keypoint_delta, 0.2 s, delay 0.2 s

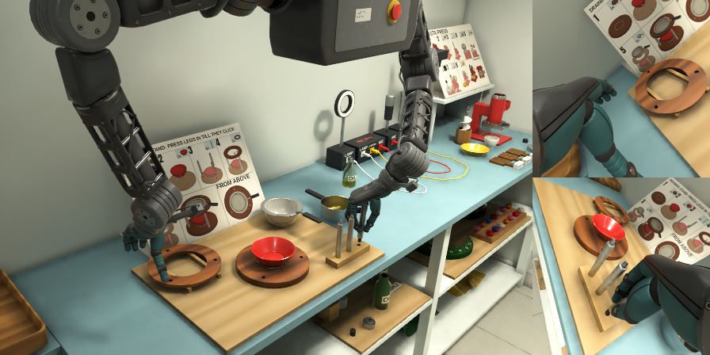R 268 670 1181, 0 100 -1, -99 0 12, 5, tips 16 36 124, 23 53 124, 6 59 126, -10 41 61. L -237 618 919, 0 100 0, 54 0 -84, 96, tips 15 26 115, 21 -120 115, 4 -120 117, -13 -121 113. Base. Camera 1538, 1 41 91, 100 -2 0

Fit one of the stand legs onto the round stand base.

R461447501495500500506500498t499511496i500497500m500491496r500501496 L500500500t500501499i500500500m500500500r500501500 B500500500
